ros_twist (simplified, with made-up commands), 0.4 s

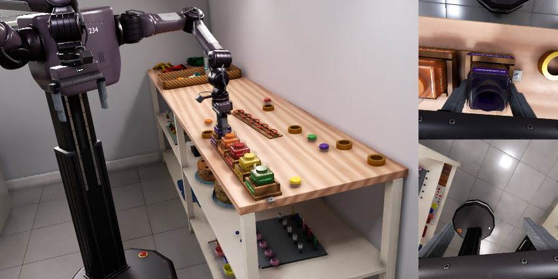R 464 -216 360, 0 0 -100, 0 -100 0, 110. L 328 423 73, 0 -1 -100, -86 50 0, 59. Base. Camera 1420 -678 639, -68 64 -36, 71 70 -10

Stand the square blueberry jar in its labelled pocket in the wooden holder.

right_twist: {linear: {x: 0.000, y: 0.000, z: 0.000}, angular: {x: 0.00, y: 0.00, z: 0.00}}
right_gripper: {position: 0.110}
left_twist: {linear: {x: 0.000, y: 0.000, z: -0.031}, angular: {x: 0.02, y: 0.01, z: 0.00}}
left_gripper: {position: 0.073}
cmd_vel: {linear: {x: 0.000, y: 0.000}, angular: {z: 0.000}}
